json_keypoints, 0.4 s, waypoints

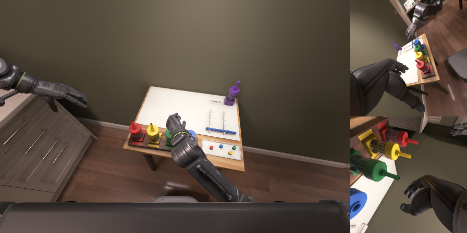R 442 -19 1070, 75 -44 -50, 51 86 1, 21, tips 12 23 104, 20 57 105, 5 56 105, -8 33 56, -18 33 50. L 437 392 1167, 0 0 -100, -26 97 0, 81, tips 13 10 103, 18 -89 104, 3 -90 105, -11 -90 102, -24 -88 86. Base. Head 0 55. Camera 125 4 1558, 57 0 -82, 0 -100 0
{"right": {"points": [351.8, 33.2, 1129.8, 431.4, -37.0, 1070.0, 452.5, -1.5, 1070.7], "thumb": [12.3, 22.6, 104.2], "index": [19.5, 56.8, 105.3], "middle": [5.2, 56.1, 104.8], "ring": [-7.9, 33.5, 55.8], "little": [-17.8, 33.1, 50.4]}, "left": {"points": [436.5, 391.6, 1287.1, 423.8, 440.7, 1167.2, 450.1, 343.6, 1166.9], "thumb": [12.7, 10.4, 103.3], "index": [17.7, -89.1, 104.2], "middle": [3.4, -89.6, 105.2], "ring": [-10.5, -90.1, 102.1], "little": [-23.7, -87.9, 85.7]}, "base": [0.0, 0.0, 0.000], "head": [0.000, 0.960]}

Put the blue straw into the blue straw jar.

{"right": {"points": [422.2, -105.8, 1119.4, 449.8, -170.4, 1019.9, 481.7, -143.8, 1020.1], "thumb": [12.4, 22.2, 104.2], "index": [18.9, 56.9, 105.1], "middle": [5.2, 56.2, 104.7], "ring": [-8.0, 33.5, 55.9], "little": [-17.4, 33.2, 50.1]}, "left": {"points": [436.6, 390.5, 1287.5, 423.8, 439.6, 1167.7, 450.1, 342.5, 1167.3]}, "base": [0.1, 0.1, 0.000]}
